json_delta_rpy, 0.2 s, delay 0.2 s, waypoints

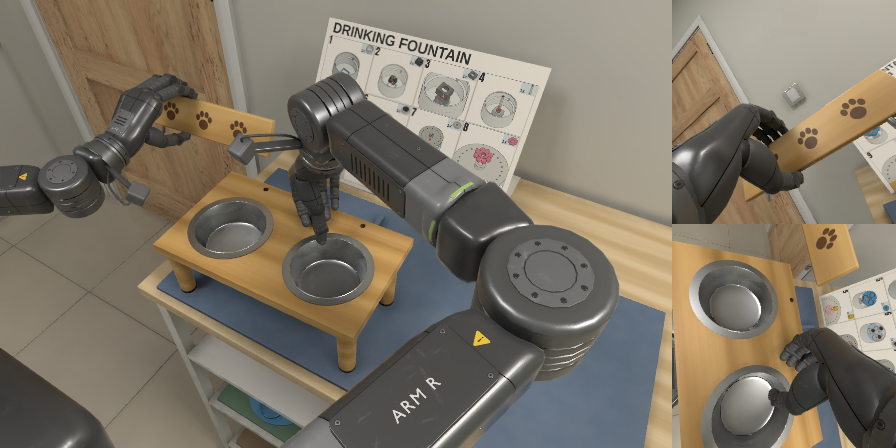R 487 -34 148, -20 -24 -95, 61 73 -31, 43, tips 15 19 124, 20 78 124, 5 76 125, -12 75 121, -28 76 109. L 558 264 209, 88 0 -47, -47 0 -88, 54, tips 16 -9 124, 22 -79 125, 4 -78 125, -13 -78 121, -27 -74 109. Base. Camera 64 -334 681, 59 37 -71, 51 -86 -2

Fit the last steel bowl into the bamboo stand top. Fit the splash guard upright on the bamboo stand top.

{"right": {"position": {"x": -0.9, "y": -1.1, "z": 18.7}, "rotation": {"roll": 0.3, "pitch": -0.1, "yaw": -0.2}, "grip": 0.48, "thumb": {"thumb_x": 0.1, "thumb_y": 0.9, "thumb_z": -0.3}, "index": {"index_x": 0.0, "index_y": 5.0, "index_z": 1.0}, "middle": {"middle_x": 0.0, "middle_y": -1.0, "middle_z": 0.0}, "ring": {"ring_x": 0.0, "ring_y": 0.1, "ring_z": 0.0}, "little": {"little_x": 0.1, "little_y": 0.2, "little_z": 0.0}}, "left": {"position": {"x": -0.4, "y": -0.1, "z": -0.2}, "rotation": {"roll": -0.1, "pitch": 0.0, "yaw": 0.0}, "grip": 0.42, "thumb": {"thumb_x": 1.6, "thumb_y": -28.2, "thumb_z": -4.1}, "index": {"index_x": -0.8, "index_y": 14.6, "index_z": -1.7}, "middle": {"middle_x": 0.1, "middle_y": 8.6, "middle_z": -1.8}, "ring": {"ring_x": 0.4, "ring_y": 2.5, "ring_z": -0.2}, "little": {"little_x": 0.1, "little_y": 0.1, "little_z": 0.0}}}
